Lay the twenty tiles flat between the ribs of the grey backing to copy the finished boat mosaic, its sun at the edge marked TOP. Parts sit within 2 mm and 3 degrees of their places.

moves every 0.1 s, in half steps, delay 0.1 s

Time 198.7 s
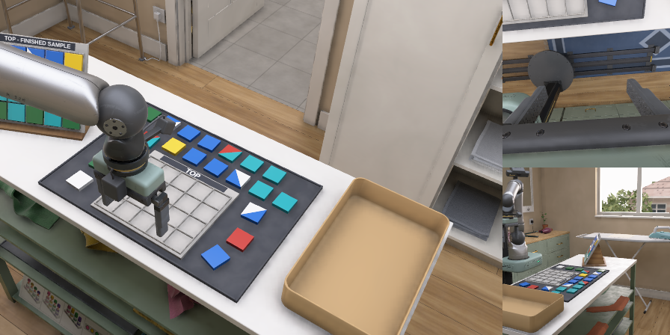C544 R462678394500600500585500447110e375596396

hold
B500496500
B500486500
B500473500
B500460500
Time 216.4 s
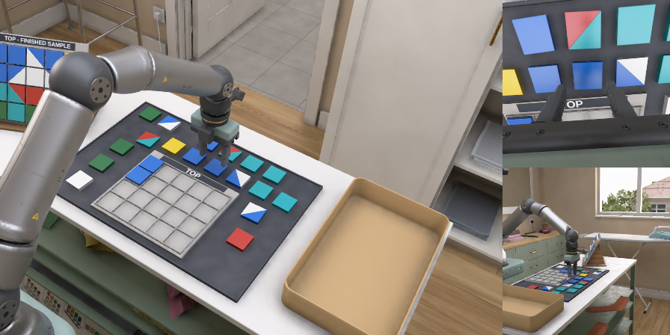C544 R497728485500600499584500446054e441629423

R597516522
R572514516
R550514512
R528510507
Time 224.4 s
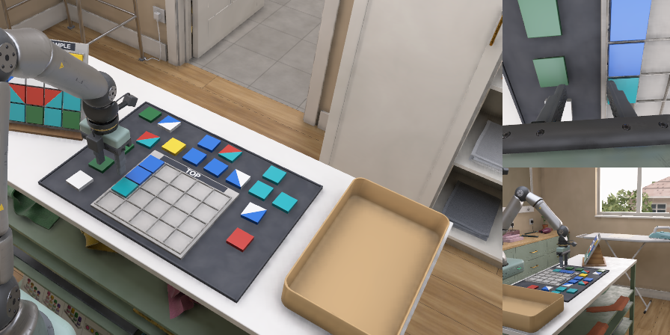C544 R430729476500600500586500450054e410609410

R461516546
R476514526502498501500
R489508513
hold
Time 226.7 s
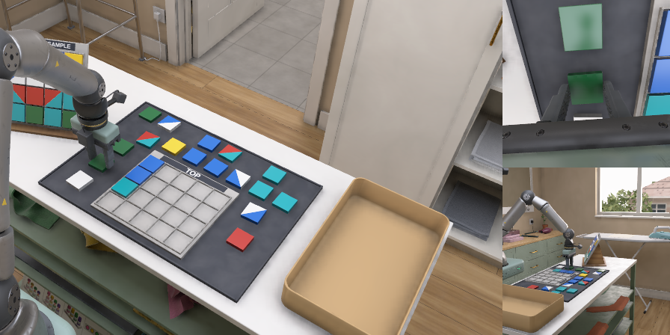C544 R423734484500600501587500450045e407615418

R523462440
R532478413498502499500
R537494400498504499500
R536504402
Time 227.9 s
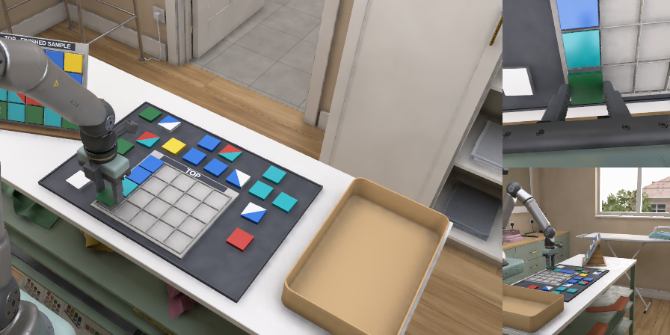C544 R434730452500600500584500446045e412602398

R500516500
R500516500
R500512500e495506511
R502508501
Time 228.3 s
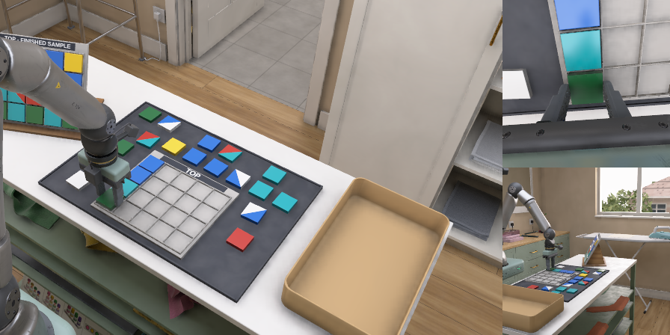C544 R434733452500600500584500446045e412603400

R500506500
hold
R500502500
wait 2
R500502500500500500514
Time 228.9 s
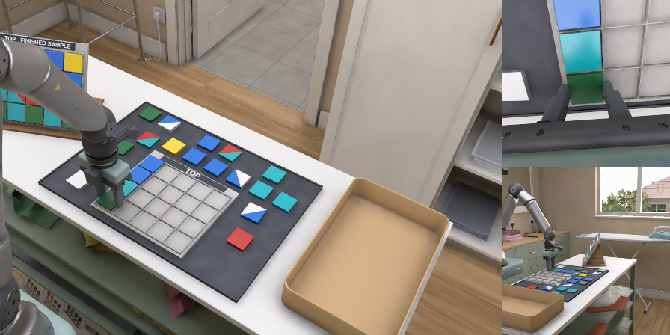C544 R434734452500600500584500446045e411604401

R500502500500500500509
hold
hold
R502494501
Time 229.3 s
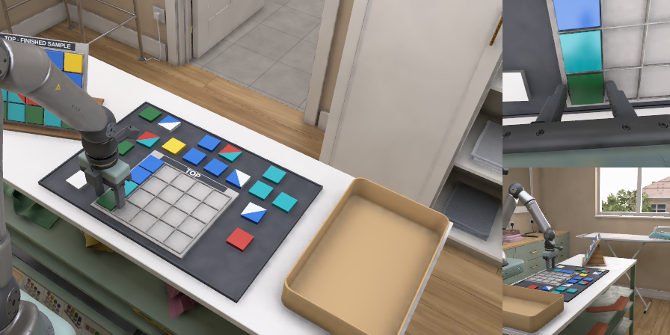C544 R434734452500600500584500446054e411604401

R503486504
R507478513
R514472525
R525474539
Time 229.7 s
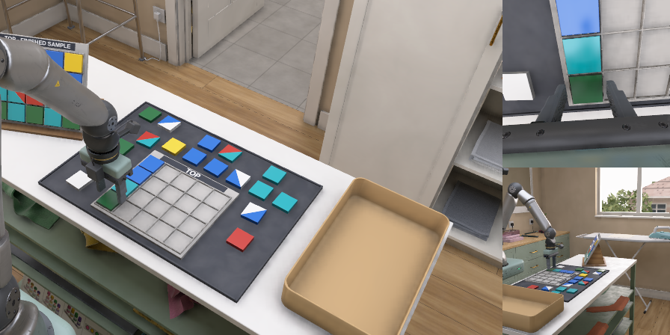C544 R436730454500600500585500447054e411603400

R536484558500502500500
R546494574
R550498583500502500500
R554500588500504500500
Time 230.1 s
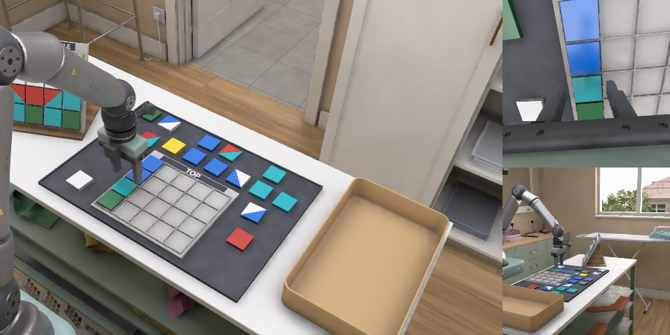C544 R444727468500600500584500446054e414607406

R555504590
R555510590
R554512588501502498500
R550514583
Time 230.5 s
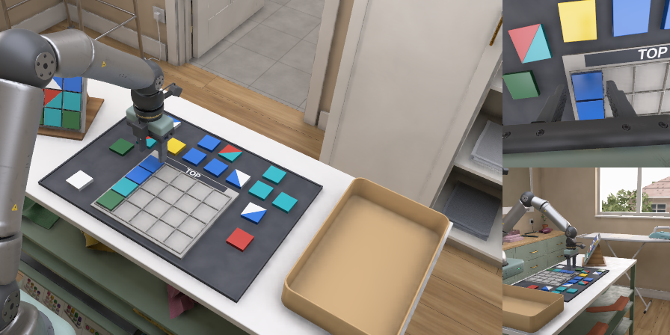C544 R457728488500600499583500444054e420618420

R543516571502502501500
R531514554502502501500
R521512535
R511508519
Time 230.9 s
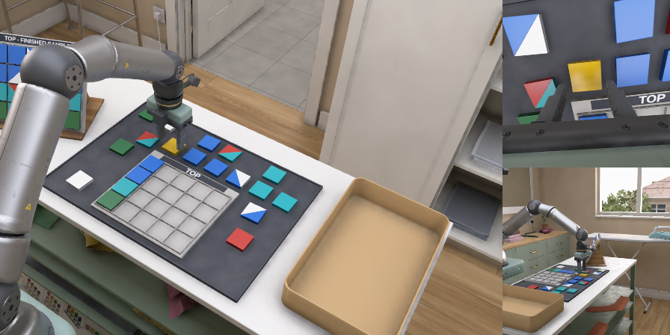C544 R465731502500600500582500443054e427631431

R505504507
hold
R500500500
hold
R501504498
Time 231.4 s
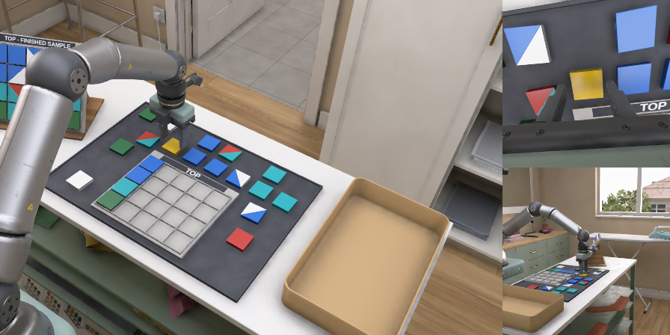C544 R466732504500600500582500443054e428633433

R501514498500498500500
R501518498
R500514500500498500500
R500508500
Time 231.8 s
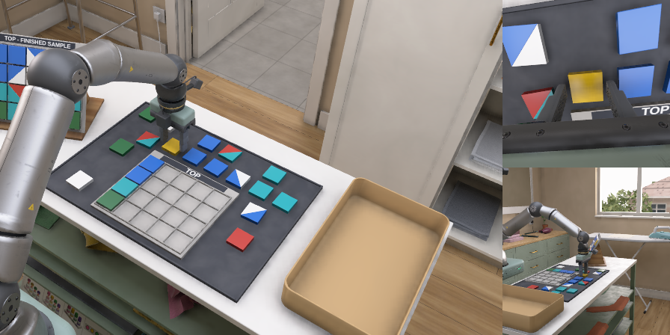C544 R466735504500600500583500444054e428634433

hold
hold
hold
R500500500500500500487
hold
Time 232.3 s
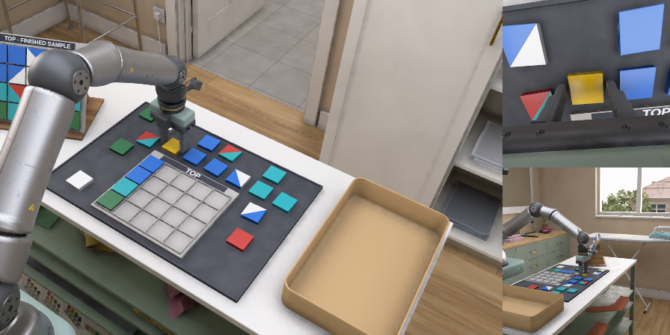C544 R466736504500600500583500444054e428634433

hold
hold
R501494498500500500494
R503486495
R509474487
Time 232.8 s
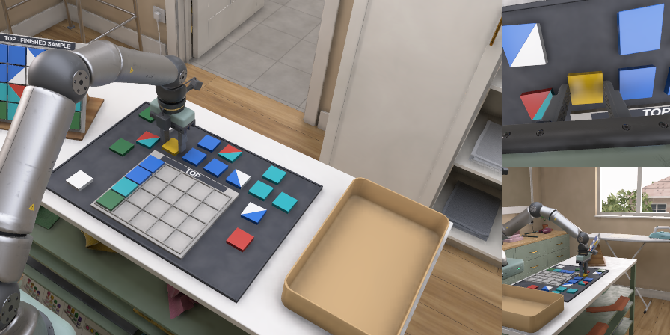C544 R466735504500600500583500444045e428634433

R518462473
R530462454
R542474434500498500500
R554488420e515464461
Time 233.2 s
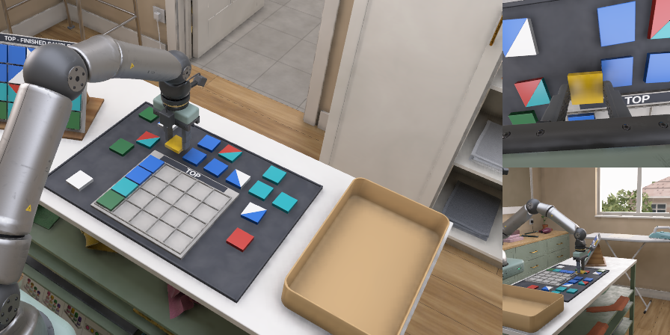C544 R470728498500600500583500444045e429628428

R562494408
R565498401500498500500
R566502399
R560506407498498499500
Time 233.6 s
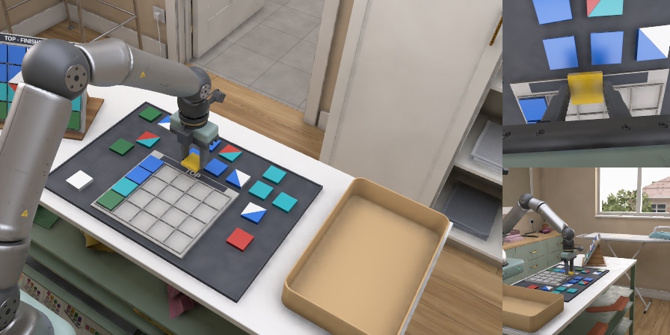C544 R483727478500600501584500445045e434620418

R551510420
R539512439
R526512462
R513508479
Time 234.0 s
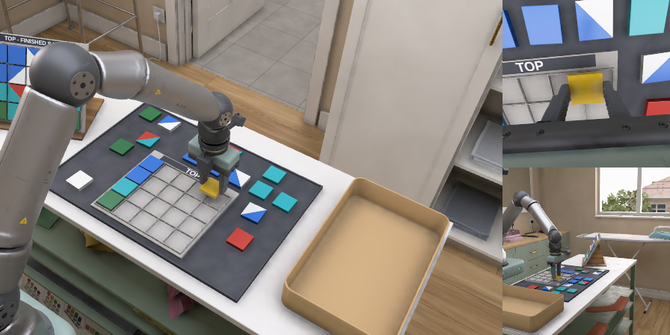C544 R495729460500600500584500446045e440617411

R506504492
R503500499
hold
hold
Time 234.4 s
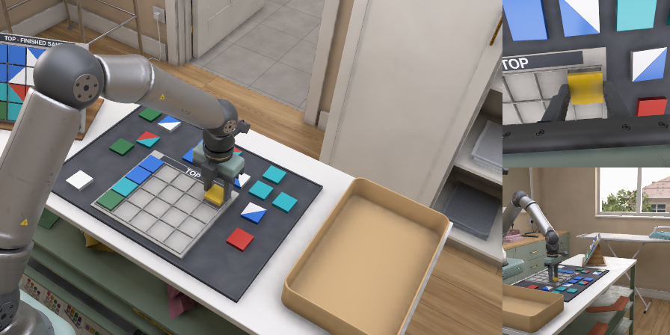C544 R497730457500600500584500446045e441617410

hold
R500508500500498500500
R497516501
R497516501
R500512500
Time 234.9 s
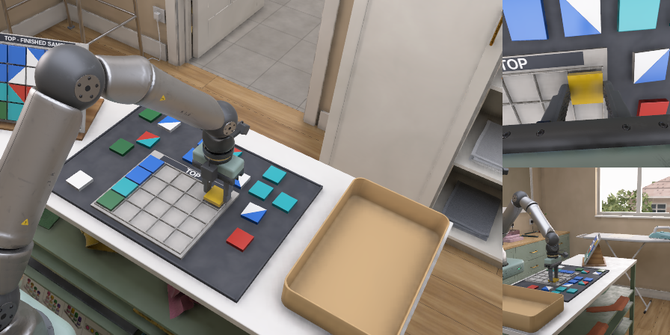C544 R497732457500600500585500447045e441618411

R500508500
R500506500
R500504500
R500502500
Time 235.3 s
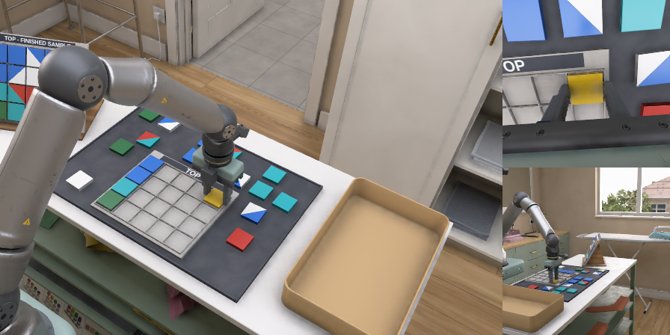C544 R496734457500600500585500447045e442619412

hold
hold
R500502500500500500514
R500502500500500500509
hold
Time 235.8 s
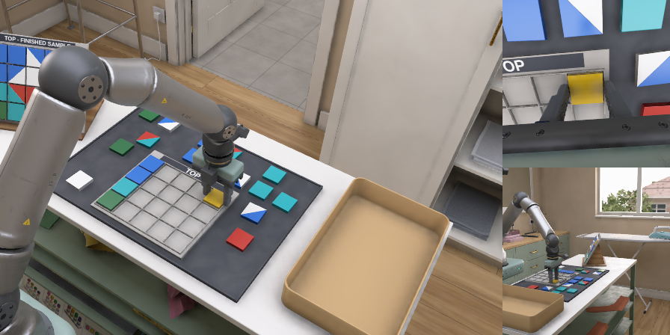C544 R496734457500600500585500447059e442619412

hold
R500494504
R500486509
R499478524
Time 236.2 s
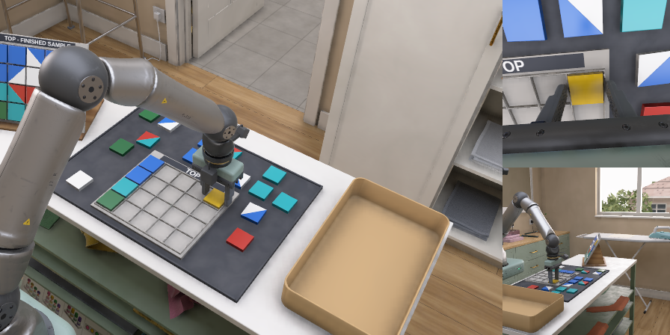C544 R496734458500600500585500447054e442619412

R496472547500502500500
R496482579500506500500
R495502607500506500500
R495516603500506500500
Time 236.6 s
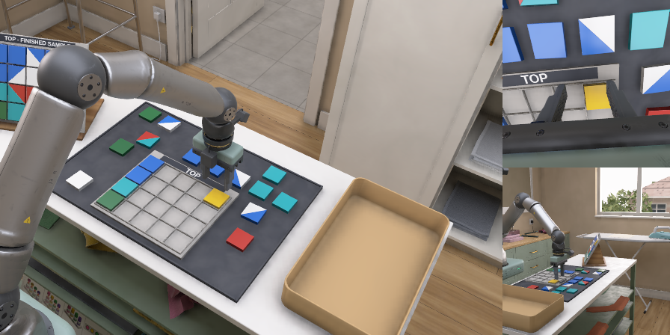C544 R496729468500600500584500445054e441621416

R495520573
R498514539
R499508515
hold
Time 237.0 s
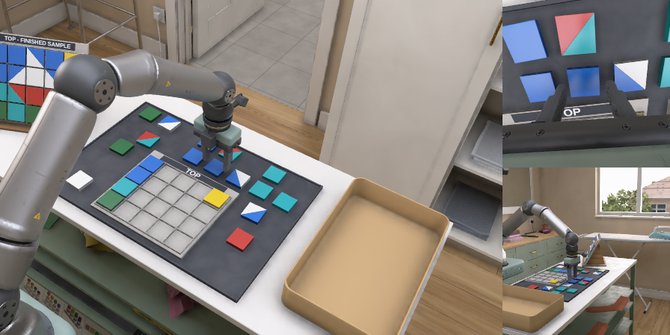C544 R495732485500600500582500443054e442631425

hold
R500500500500502500500
hold
hold
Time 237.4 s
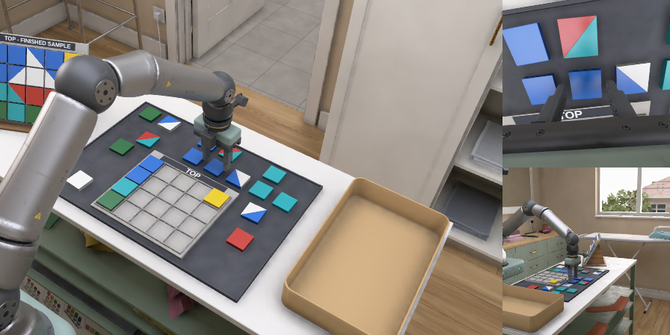C544 R495732486500600500582500443054e442631425

R500510500
R500518500
R498516499
R498510499
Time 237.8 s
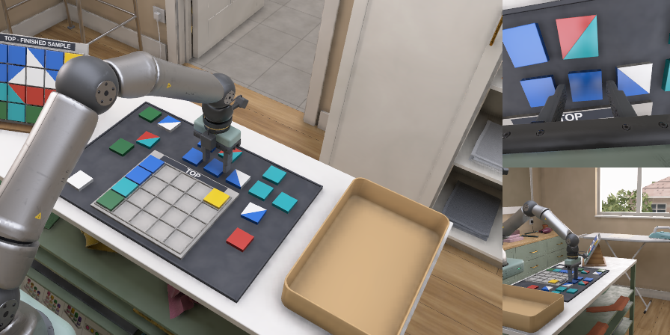C544 R495734486500600500582500442054e442632426

R500506500
hold
hold
hold
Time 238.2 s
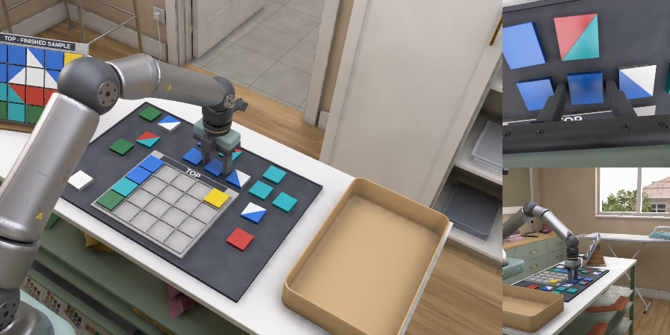C544 R495736485500600500582500442054e442633426

hold
R500500500500500500487
hold
hold
hold
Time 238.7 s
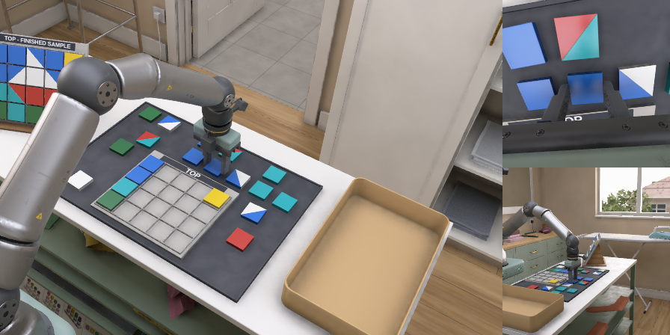C544 R495736485500600500582500442045e443633426

R500498500500500500494
R499490497
R499478493
R497466479
R496460460
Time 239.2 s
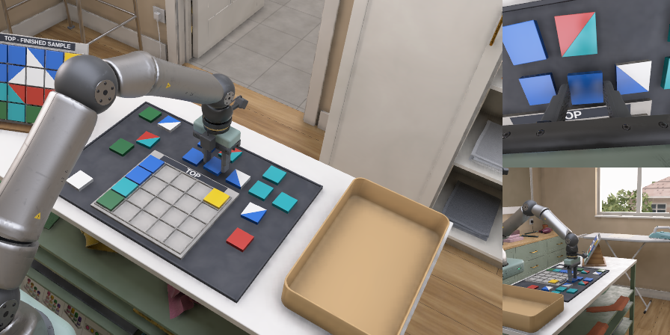C544 R495733484500600500582500442045e442631425

R491470437500498500500
R489484419500496500500e482450455
R486494403499496502500e482450451
R485500396499496502500
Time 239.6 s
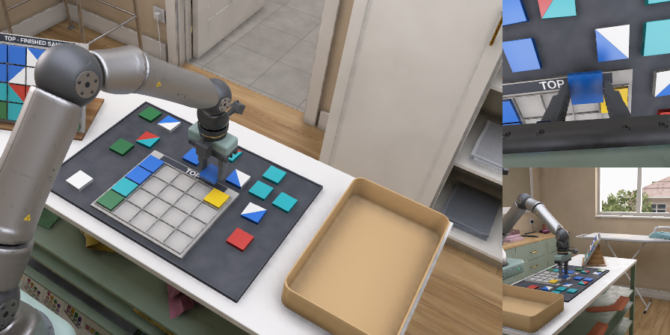C544 R493727469500600501583500444045e439621416

R489506405500496500500
R490510421
R491512446497498501500
R495512466
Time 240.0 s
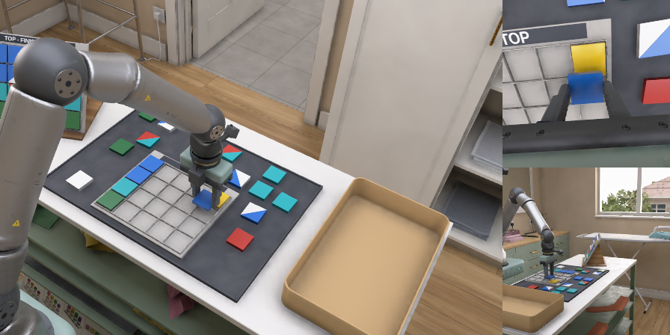C544 R490729450500600501584500446045e437612406

hold
R500502496
hold
hold
R500508500
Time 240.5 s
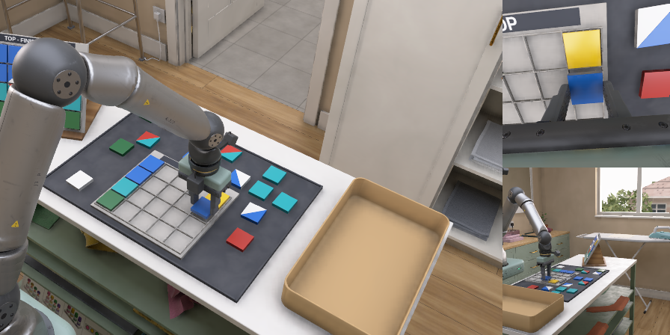C544 R490730447500600500584500446045e437611404

R500514500
R502516501
R502512501
R500508500
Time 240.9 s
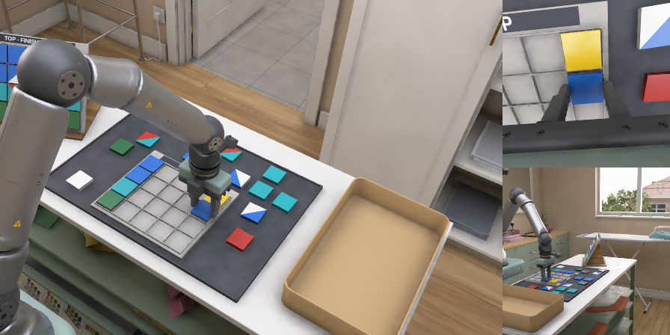C544 R490733447500600500584500446045e438612405

R500506500
R500504500
hold
hold
R500502500500500500514
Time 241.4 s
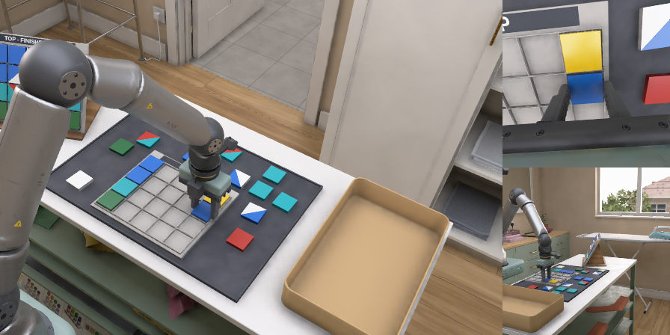C544 R490734447500600500584500446045e438613406

R500502500500500500509
hold
hold
R502494501
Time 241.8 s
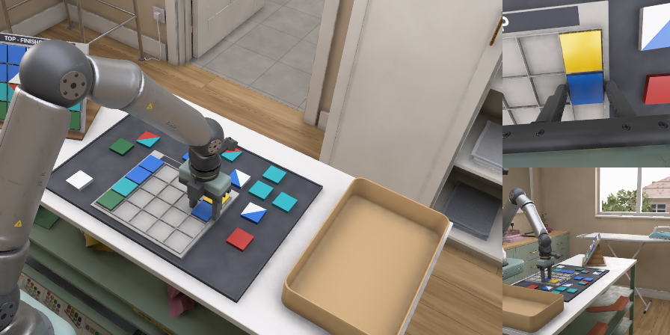C544 R490734447500600500584500446054e438613406

R504486500
R513478502
R526470506
R547472513
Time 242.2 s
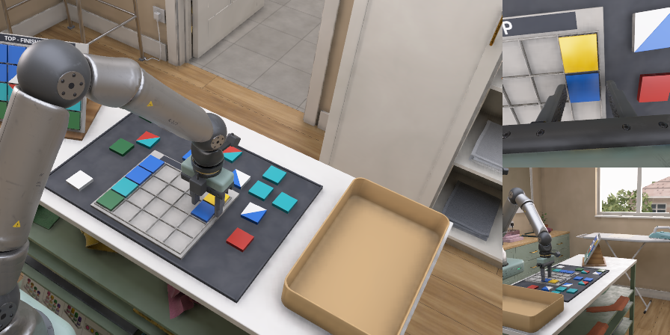C544 R492730447500600500584500446054e438612405

R568484516
R585496518500498500500
R597500522
R602504524
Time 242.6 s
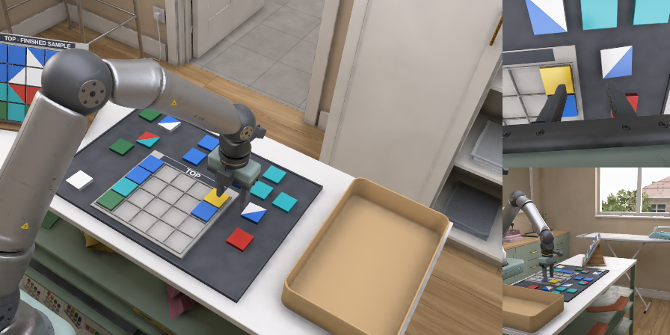C544 R508727451500600500585500447054e445617407

R604510525
R597514522
R582518519
R562518515
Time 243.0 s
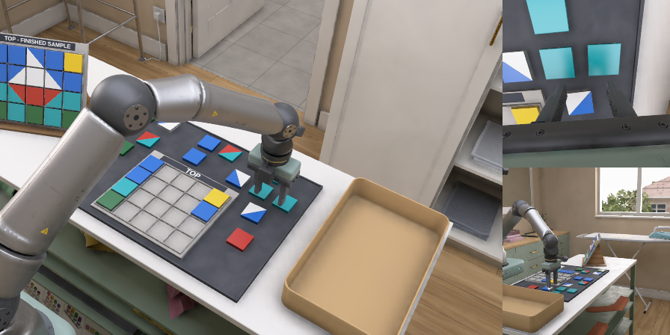C544 R530729456500600500585500447054e459631412

R542514510
R522510505
R508504502
hold
